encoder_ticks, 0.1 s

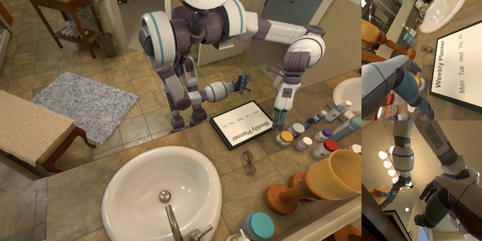R joints 32 -13 -87 82 -146 -108 57, 282 269 15, 75 -62 25, -20 16 97, 52, tips 22 22 153, 30 94 154, 6 94 154. L joints 91 70 -55 137 66 -76 14, 577 241 107, 15 25 -96, -71 70 7, 119, tips 21 14 152, 30 -130 154, 6 -130 154. Torso joints 417. Camera 852 -385 788, -52 21 -83, 38 93 0
2415,1904,1055,2977,390,815,2698,52,22,22,153,30,94,154,6,94,154,3082,2843,1428,3603,2802,1186,2203,119,21,14,152,30,-130,154,6,-130,154,417

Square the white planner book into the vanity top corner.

2414,1903,1056,2978,394,816,2699,52,22,22,153,30,94,154,6,94,154,3082,2845,1428,3604,2802,1188,2203,119,21,14,152,30,-130,154,6,-130,154,417
